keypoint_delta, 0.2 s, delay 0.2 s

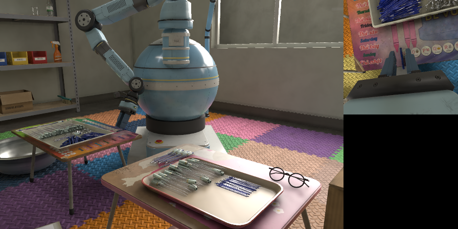R -268 392 1394, -37 84 -40, -74 0 68, 26. Camera 723, 0 24 97, 100 1 0

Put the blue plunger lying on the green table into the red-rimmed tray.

R499513499
